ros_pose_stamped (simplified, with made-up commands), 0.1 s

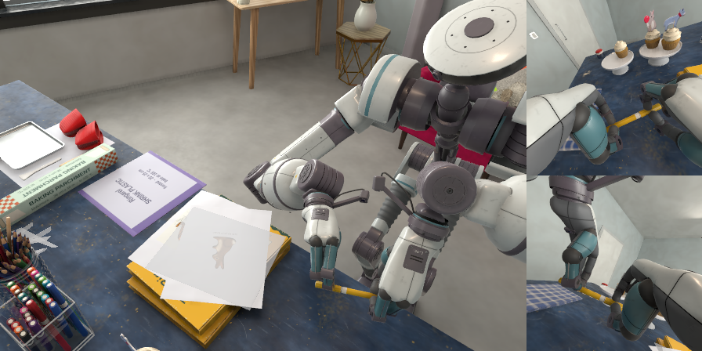R 757 -8 1015, 56 45 -69, 69 21 69, 0, tips 24 44 134, 28 67 136, 9 55 80. L 717 77 1014, -3 -20 -98, -93 -36 10, 0, tips 27 -46 132, 27 -70 134, 9 -56 78. Camera 1154 142 1653, -60 -47 -65, -62 79 1
right_pose: {position: {x: 0.7566, y: -0.0077, z: 1.0151}, orientation: {x: 0.508, y: 0.767, z: 0.373, w: 0.120}}
right_gripper: {position: 0.0000}
right_thumb: {thumb_x: 0.0241, thumb_y: 0.0442, thumb_z: 0.1340}
right_index: {index_x: 0.0279, index_y: 0.0674, index_z: 0.1364}
right_middle: {middle_x: 0.0087, middle_y: 0.0548, middle_z: 0.0797}
left_pose: {position: {x: 0.7166, y: 0.0766, z: 1.0143}, orientation: {x: 0.823, y: -0.559, z: 0.045, w: 0.091}}
left_gripper: {position: 0.0000}
left_thumb: {thumb_x: 0.0273, thumb_y: -0.0462, thumb_z: 0.1323}
left_index: {index_x: 0.0273, index_y: -0.0703, index_z: 0.1343}
left_middle: {middle_x: 0.0086, middle_y: -0.0555, middle_z: 0.0779}

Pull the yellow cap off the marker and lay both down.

right_pose: {position: {x: 0.7642, y: -0.0257, z: 1.0152}, orientation: {x: 0.511, y: 0.765, z: 0.372, w: 0.121}}
right_thumb: {thumb_x: 0.0288, thumb_y: 0.0735, thumb_z: 0.1137}
right_index: {index_x: 0.0337, index_y: 0.0399, index_z: 0.1146}
right_middle: {middle_x: 0.0087, middle_y: 0.0552, middle_z: 0.0790}
left_pose: {position: {x: 0.7141, y: 0.0857, z: 1.0141}, orientation: {x: 0.824, y: -0.558, z: 0.046, w: 0.091}}
left_thumb: {thumb_x: 0.0273, thumb_y: -0.0652, thumb_z: 0.1213}
left_index: {index_x: 0.0322, index_y: -0.0509, index_z: 0.1203}
left_middle: {middle_x: 0.0086, middle_y: -0.0555, middle_z: 0.0780}
